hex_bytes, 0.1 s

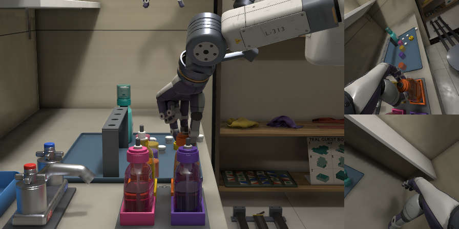R -28 -16 1771, 0 100 0, -99 0 17, 96, tips 15 -12 123, 21 106 124, 4 106 125, -13 107 122, -28 104 102. L 29 247 1031, 0 100 -1, 41 -1 -91, 30, tips 15 -24 124, 24 -69 125, 6 -69 125, -10 -43 56, -22 -42 51. Base. Camera 377, 0 19 98, 100 0 0

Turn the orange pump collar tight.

800800800800800800000800800800800800800800800800800800800800800800800800800803811A22D83800800800800800800800800800800800800800800800800800800
